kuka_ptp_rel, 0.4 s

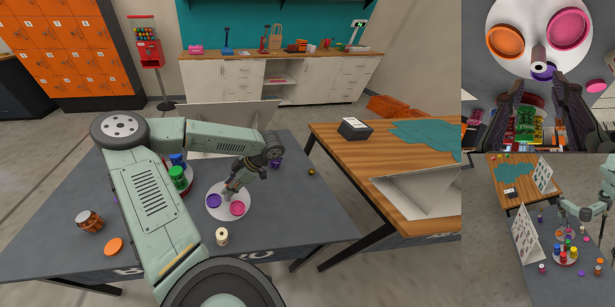R joints -38 110 96 127 83 104 12, 593 -37 855, 7 51 -86, -99 13 0, 42. Torso joints 618. Base. Camera 239 -9 1354, 73 -8 -68, -11 -99 0

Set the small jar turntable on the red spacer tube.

PTP_REL {A1 1.67, A2 -3.28, A3 5.61, A4 -0.01, A5 4.84, A6 -2.83, A7 -2.01}
GRIP(1.7)
